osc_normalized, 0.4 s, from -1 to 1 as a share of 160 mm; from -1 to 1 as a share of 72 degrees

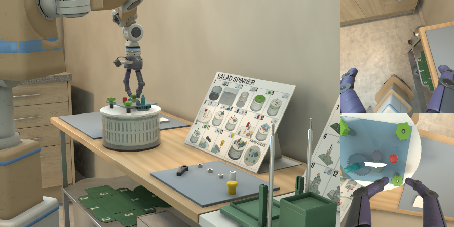R 506 -227 183, 0 0 -100, 48 88 1, 36, tips 0 -27 146, 0 26 147. L 420 273 250, 34 30 -89, 67 -74 0, 126, tips 0 95 133, 0 -94 134. Base. Camera -1197 -1069 500, 91 37 -21, 37 -93 -1

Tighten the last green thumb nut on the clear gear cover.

[0.005, -0.002, -0.004, -0.005, -0.002, 0.664, 0.42, 0.000, 0.000, 0.000, 0.000, 0.000, 0.000, 0.000, 0.000, 0.000, 0.000, 0.000, 0.000, -1.00, 0.000, 0.000, 0.000, 0.000, 0.000, 0.000, 0.000, 0.000, 0.000]
